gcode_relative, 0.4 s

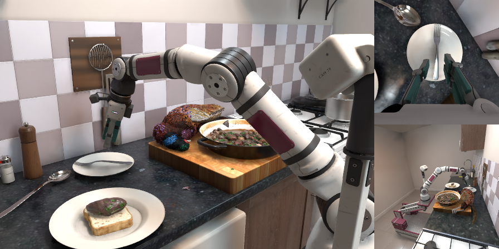R 1000 211 1022, 33 12 -94, 74 -65 18, 34. Camera 105 703 1370, 70 -65 -29, -68 -73 0

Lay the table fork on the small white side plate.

G91 G1 X-20.7 Y-7.2 Z34.8 A0.4 B-2.4 C-0.1 S33.8
